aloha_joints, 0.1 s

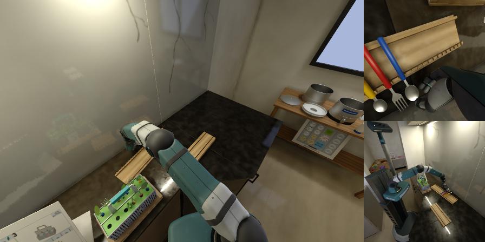R joints -39 67 58 35 -121, 643 428 51, 76 -5 -65, -57 42 -70, 23, tips 15 28 124, 24 65 126, 6 66 125. Torso joints 694. Base. Camera 22 165 820, 72 -7 -69, -10 -100 0
[-0.683, 1.176, 1.006, 0.616, -2.105, 0.24, 0.015, 0.028, 0.124, 0.024, 0.065, 0.126, 0.006, 0.066, 0.125, 0.694, 0.000, 0.000, 0.000]

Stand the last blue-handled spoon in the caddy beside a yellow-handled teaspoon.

[-0.680, 1.202, 1.000, 0.595, -2.108, 0.24, 0.015, 0.028, 0.124, 0.024, 0.066, 0.125, 0.006, 0.066, 0.125, 0.694, 0.000, 0.000, 0.000]
